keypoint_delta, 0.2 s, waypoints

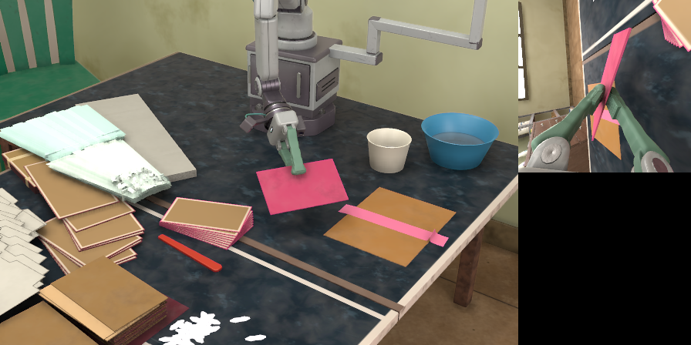R 73 715 1287, 27 56 -79, -19 83 52, 1. Camera 1333, 0 49 87, 100 1 0

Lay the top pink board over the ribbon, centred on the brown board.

R527502488529504516528496510
